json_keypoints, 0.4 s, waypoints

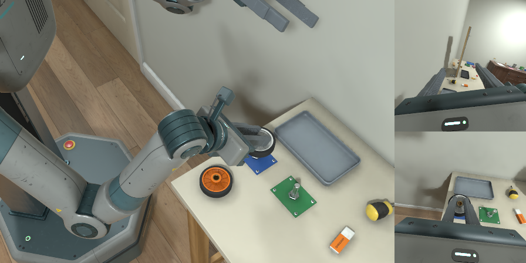R 648 -80 886, 54 54 -64, 71 -71 0, 23. L 685 42 1109, 74 -67 -8, -60 -70 39, 94. Camera 614 -619 1619, -12 58 -81, 98 18 -1
{"right": {"points": [583.6, -145.4, 962.6, 633.0, -64.8, 885.6, 663.7, -95.3, 885.5]}, "left": {"points": [596.6, 122.9, 1118.0, 651.0, 2.4, 1131.0, 719.0, 82.2, 1086.1]}}

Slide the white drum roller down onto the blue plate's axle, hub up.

{"right": {"points": [581.0, -162.3, 997.6, 639.6, -78.4, 934.2, 654.6, -91.8, 933.5]}, "left": {"points": [584.9, 110.3, 1086.0, 641.6, -2.5, 1113.1, 692.1, 47.9, 1050.3]}}
